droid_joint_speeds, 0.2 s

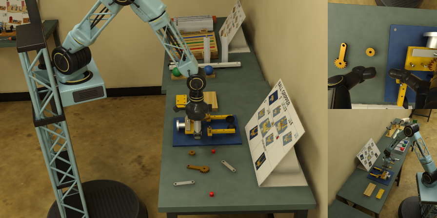R joints 51 42 14 114 -20 28 -92, 512 -381 85, -2 1 -100, 36 93 0, 26, tips 0 -26 157, 30 125 157, 0 24 160, -30 123 158. Torso joints 617. Camera -23 -1739 1113, 24 82 -52, 95 -32 -7

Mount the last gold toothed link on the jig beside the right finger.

[0.30, 0.11, -0.10, -0.13, 0.10, -0.04, 0.01, 0.83, 0.000, 0.000, 0.000, 0.000, 0.000, 0.000, 0.000, 0.000, 0.000, 0.000, 0.000, 0.000, 0.000]
